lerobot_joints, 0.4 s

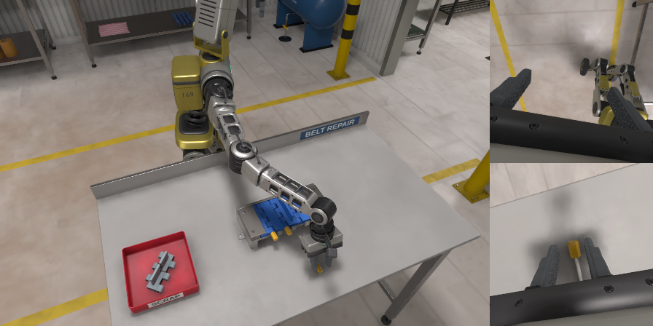R joints 76 83 -82 40 -96 72 -145, 312 -783 38, 7 -26 -96, -97 -24 0, 36. L joints 15 135 2 96 137 -102 6, 294 416 345, 0 0 -100, 0 -100 0, 110. Torso joints 378. Base. Camera 23 -1255 985, 8 70 -71, 99 -12 0
{"right_j1.pos": 76.2, "right_j2.pos": 83.2, "right_j3.pos": -81.7, "right_j4.pos": 40.0, "right_j5.pos": -95.8, "right_j6.pos": 72.0, "right_j7.pos": -145.4, "right_grip.pos": 33, "left_j1.pos": 14.9, "left_j2.pos": 135.4, "left_j3.pos": 1.8, "left_j4.pos": 96.4, "left_j5.pos": 136.8, "left_j6.pos": -101.6, "left_j7.pos": 5.9, "left_grip.pos": 100, "t1.pos": 377.9, "forward.pos": 0.0, "left.pos": 0.0, "turn_left.pos": 0.0}

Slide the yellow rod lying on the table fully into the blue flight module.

{"right_j1.pos": 72.3, "right_j2.pos": 82.8, "right_j3.pos": -83.0, "right_j4.pos": 39.7, "right_j5.pos": -92.8, "right_j6.pos": 68.1, "right_j7.pos": -144.3, "right_grip.pos": 33, "left_j1.pos": 14.9, "left_j2.pos": 135.4, "left_j3.pos": 1.8, "left_j4.pos": 96.4, "left_j5.pos": 136.8, "left_j6.pos": -101.5, "left_j7.pos": 5.9, "left_grip.pos": 100, "t1.pos": 378.0, "forward.pos": 0.0, "left.pos": 0.0, "turn_left.pos": 0.0}
